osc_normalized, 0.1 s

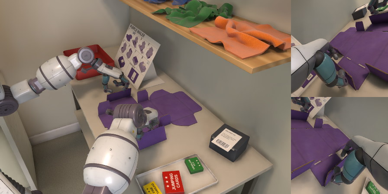R 603 -44 73, 12 9 -99, 88 45 15, 28, tips 30 26 132, 24 93 137, 9 55 93. L 602 310 74, 12 -9 -99, -88 45 -15, 28, tips 29 -26 133, 24 -93 137, 8 -55 93. Base. Camera 264 -706 779, 36 73 -58, 89 -45 -1

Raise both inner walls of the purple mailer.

[0.005, 0.039, 0.031, -0.007, 0.008, 0.050, 0.48, 0.000, 0.000, 0.000, 0.000, 0.000, 0.000, 0.000, 0.000, 0.000, 0.003, -0.038, 0.034, 0.009, 0.002, -0.052, 0.49, 0.000, 0.000, 0.000, 0.000, 0.000, 0.000, 0.000, 0.000, 0.000, 0.000, 0.000, 0.000]
